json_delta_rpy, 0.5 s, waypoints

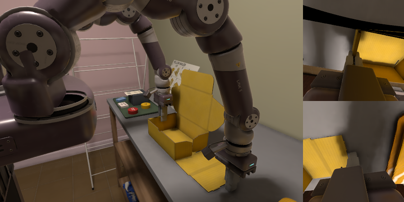R 459 -300 862, 0 0 -100, -7 -100 0, 0. L 489 101 919, -1 0 -100, -8 -100 0, 8. Base. Camera 59 -542 1272, 47 82 -33, 86 -51 -3

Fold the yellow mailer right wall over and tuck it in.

{"right": {"position": {"x": 0.6, "y": 8.6, "z": -1.1}, "rotation": {"roll": 0.0, "pitch": 0.1, "yaw": 0.0}}, "left": {"position": {"x": 0.6, "y": -0.5, "z": -0.7}, "rotation": {"roll": 0.2, "pitch": -0.3, "yaw": -0.1}, "grip": 0.00}}
